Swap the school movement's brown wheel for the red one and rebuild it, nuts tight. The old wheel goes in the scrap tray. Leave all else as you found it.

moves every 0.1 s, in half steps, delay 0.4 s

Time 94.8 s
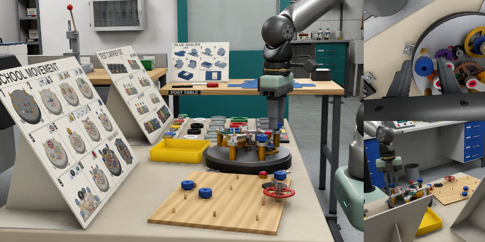C511 R557564555500600500440500420034e630470594

R500500500500618500500
R500500500500618500500
R500500500500616500500
R500500500500616500500
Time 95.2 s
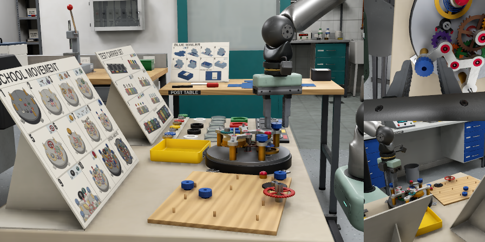C511 R557564555500600500400500497034e631470592

R500500500500618500500
R500500500498618499500e497500501
R500500500498616499500
R500500500500616500500
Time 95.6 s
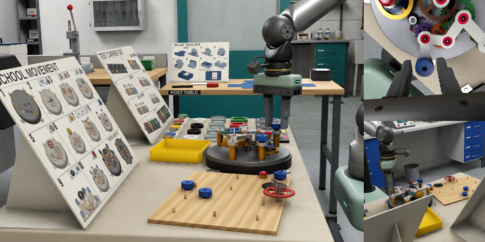C511 R557564555500600500427500569034e632470590

R500500500500618500500
R500500500500618500500
R500500500500618500500
R500500500500616500500
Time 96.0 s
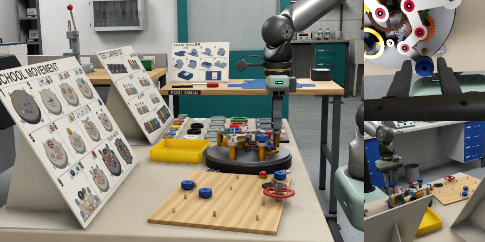C511 R557564555500600500509500600034e632469590

R500500500500616500500
R500500500500618500500
R500500500500618500500
R500500500500602500466
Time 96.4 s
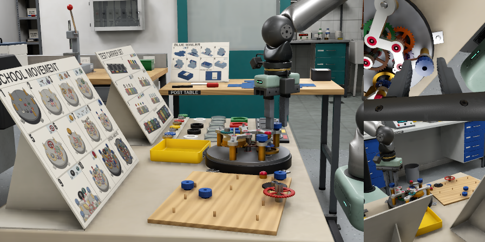C511 R557564555500600500589500545034e633469588

R500500500500518500500
R500500500500428500500
R500500500500388500500
R500500500500382500500e496500512
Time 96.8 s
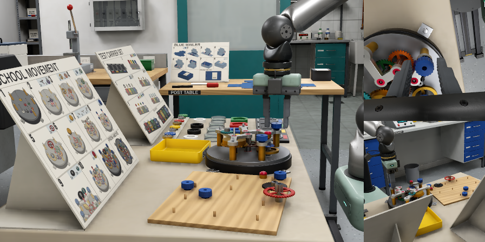C511 R557564555500600500591500459034e633469587

R500500500500382500500
R500500500500382500500
R500500500500384500500
R500500500500382500500
